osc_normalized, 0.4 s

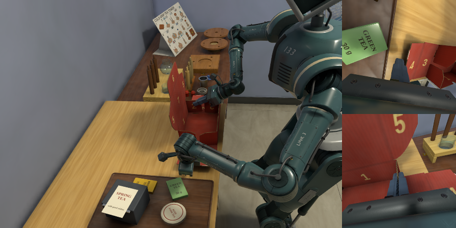R 443 -218 61, 90 -8 -44, -9 -100 0, 2. L 473 194 42, 3 -41 -91, -14 -90 41, 0. Base. Camera 404 1023 878, 11 -81 -57, -99 -6 -10

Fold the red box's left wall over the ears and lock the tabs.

[0.000, 0.000, 0.000, 0.000, 0.000, 0.000, 0.93, -0.030, -0.254, 0.047, -0.034, -0.040, -0.003, 0.64, 0.000, 0.000, 0.000]
